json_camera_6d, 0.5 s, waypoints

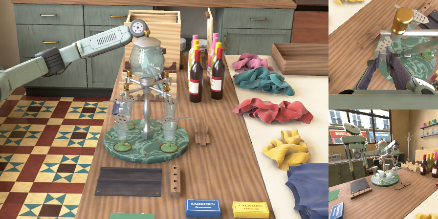R -1 -81 1816, 39 92 -3, -72 28 -64, 16. Base. Camera 858, 2 -91 -42
{"arm": {"position": [-0.001, -0.081, 1.816], "rotation": [0.578, -0.266, -0.771, -0.719, 0.282, -0.636], "gripper": 0.016}, "base": [0.000, 0.000, 0.000]}

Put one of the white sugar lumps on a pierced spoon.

{"arm": {"position": [0.013, -0.071, 1.806], "rotation": [0.582, -0.276, -0.765, -0.713, 0.281, -0.643], "gripper": 0.013}, "base": [0.000, 0.000, 0.000]}
